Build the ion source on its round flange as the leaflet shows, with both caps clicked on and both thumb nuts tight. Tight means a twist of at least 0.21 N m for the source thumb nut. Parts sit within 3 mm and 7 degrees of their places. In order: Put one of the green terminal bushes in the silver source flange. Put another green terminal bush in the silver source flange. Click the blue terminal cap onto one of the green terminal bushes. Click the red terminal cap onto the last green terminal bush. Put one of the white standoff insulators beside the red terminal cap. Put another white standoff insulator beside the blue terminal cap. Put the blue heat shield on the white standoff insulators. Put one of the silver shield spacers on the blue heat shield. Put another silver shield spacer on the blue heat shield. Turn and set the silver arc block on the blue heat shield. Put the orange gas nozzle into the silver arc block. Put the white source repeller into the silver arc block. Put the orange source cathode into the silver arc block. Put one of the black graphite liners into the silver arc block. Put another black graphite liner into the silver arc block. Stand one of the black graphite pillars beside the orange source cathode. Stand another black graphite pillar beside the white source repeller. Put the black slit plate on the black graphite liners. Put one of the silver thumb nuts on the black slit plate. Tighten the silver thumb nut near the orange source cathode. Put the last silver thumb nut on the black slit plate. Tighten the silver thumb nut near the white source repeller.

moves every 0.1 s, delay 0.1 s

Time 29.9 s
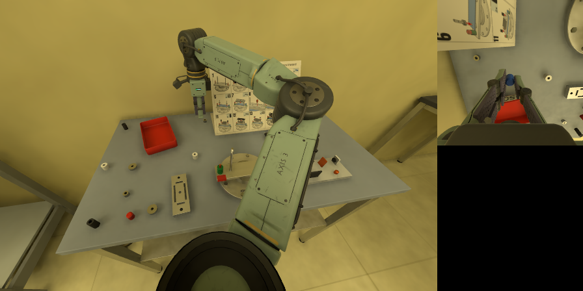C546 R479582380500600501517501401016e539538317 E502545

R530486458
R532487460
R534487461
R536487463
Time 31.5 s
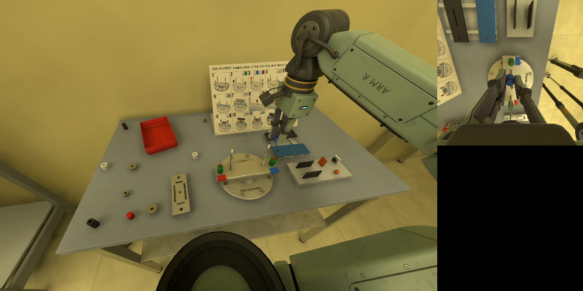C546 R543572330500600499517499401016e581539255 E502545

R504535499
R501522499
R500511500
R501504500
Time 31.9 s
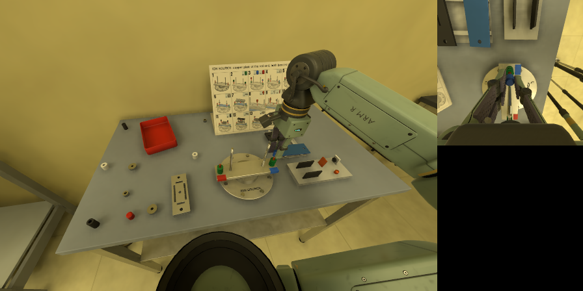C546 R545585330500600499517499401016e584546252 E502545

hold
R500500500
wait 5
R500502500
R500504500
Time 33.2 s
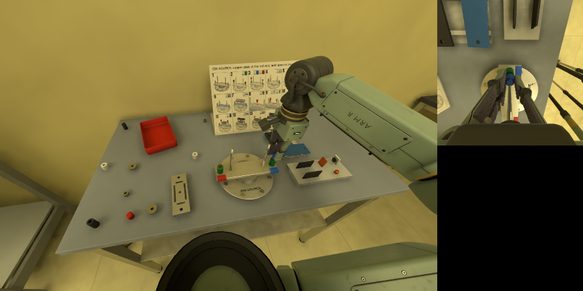C546 R545588330500600499517499401016e584548252 E502545

R500504500
hold
hold
R500500500
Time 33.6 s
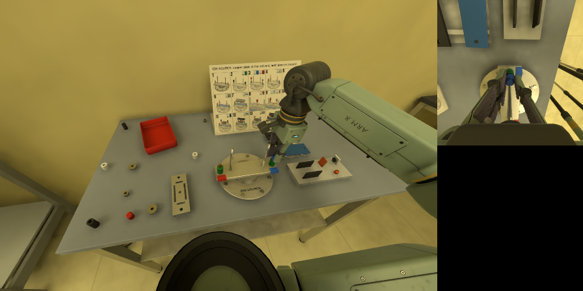C546 R545590330500600499517499401016e584549251 E502545

hold
R500500500501500500490
R500501500
hold
R500502500
R500504500
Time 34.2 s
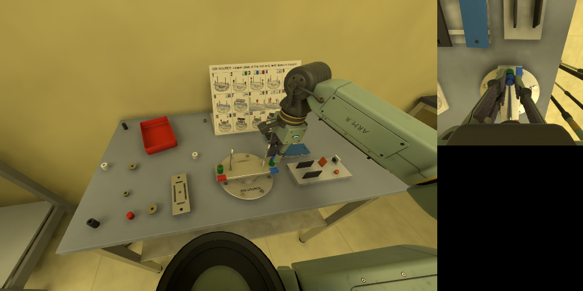C546 R545590330500600500517500401016e585549251 E502545

hold
R500505500
hold
hold
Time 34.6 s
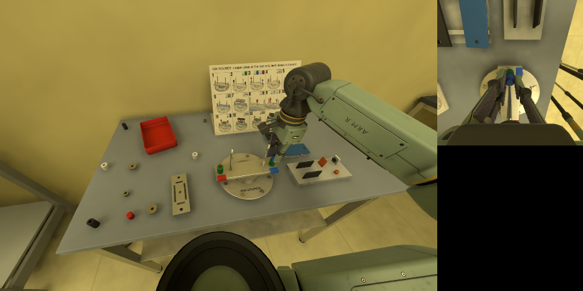C546 R545591330500600500517500401015e585549251 E502545

R500502500
R500500500
R499499500
R499497500
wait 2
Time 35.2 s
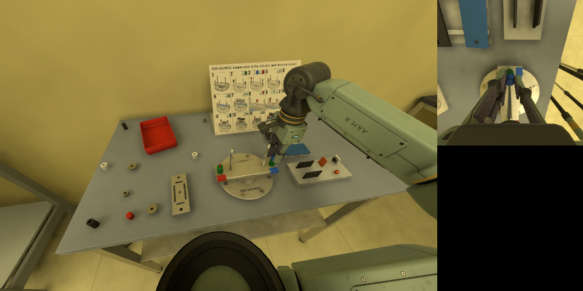C546 R545590330500600500517500401015e584549251 E502545

R500498500
R500499500500500501514
hold
hold
hold
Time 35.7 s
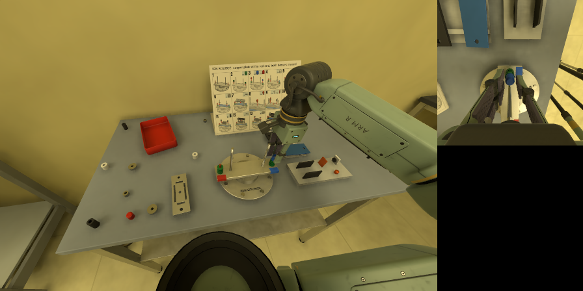C546 R545590330500600500517500401027e585549251 E502545

hold
hold
R500491500
R499480500500500500505
R497466499
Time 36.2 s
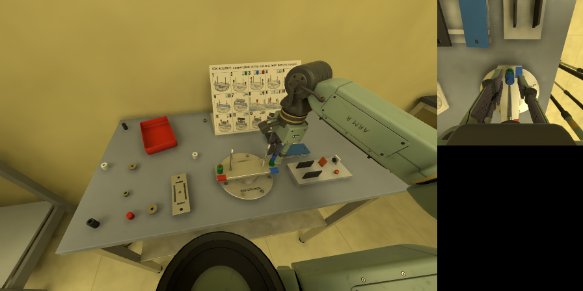C546 R545589330500600500517500401029e584549251 E502545

R494455498
R490449496
R483453494
R470472489e492484509
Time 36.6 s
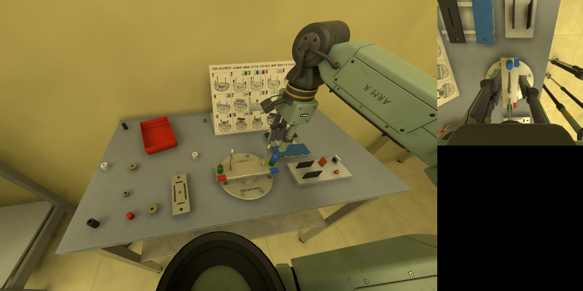C546 R542571329500600500517500401034e581540253 E502545

R457492485e495492510
R450502483e496495513
R448503481e495497519
R449502481e494496522
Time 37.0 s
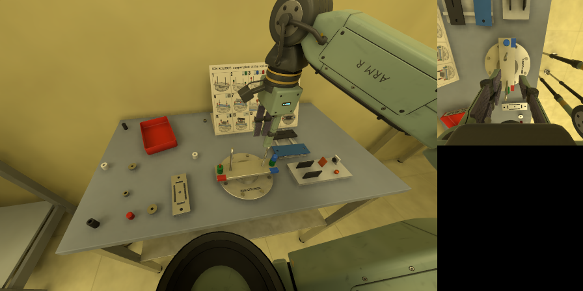C546 R526564323500600500517500401035e578535257 E502545

R449502482e491493524
R449503482
R450506482e486490527
R451512482e486495533
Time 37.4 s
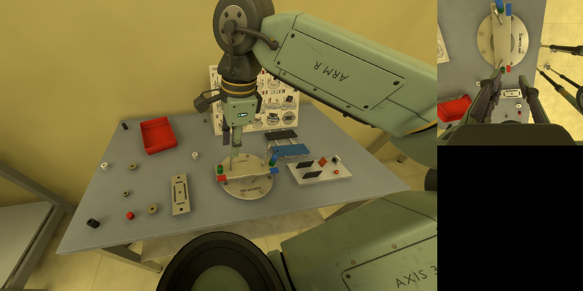C546 R504565315500600501517501401034e575531266 E502545

R453518483e485501538
R452521483e481508549
R453521483e476509551
R454521483499500501500e470510552
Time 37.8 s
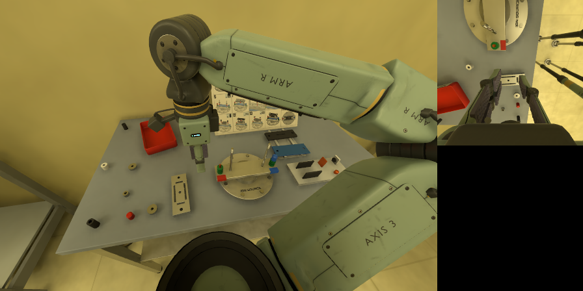C546 R483571308501600501517500401034e567530283 E502545

R453521483e463511554
R453520484e458510551
R453521483e453508546
R453521482e448510543
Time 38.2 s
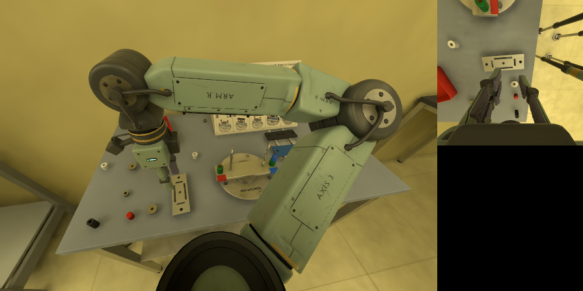C546 R463580300501600500517500401034e551533305 E502545

R455521483e445514539
R455522484e444512532
R456524484e444514527
R466524488e455519521
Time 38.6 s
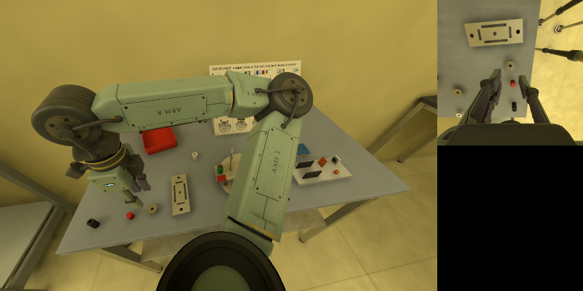C546 R442589293501600500517500401034e527538322 E502545

R476524491e468515513
R487517496e485509506
R496510499
R500504500
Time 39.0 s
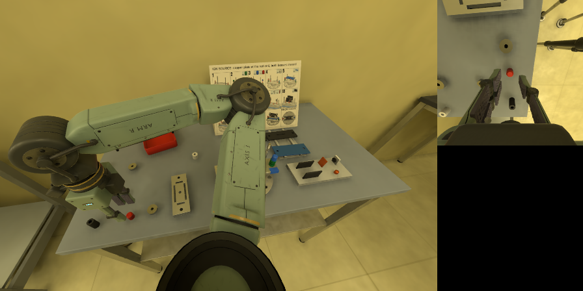C546 R431599289500600500517500401034e512543329 E502545

hold
R500500500500500500500
hold
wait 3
R500506500
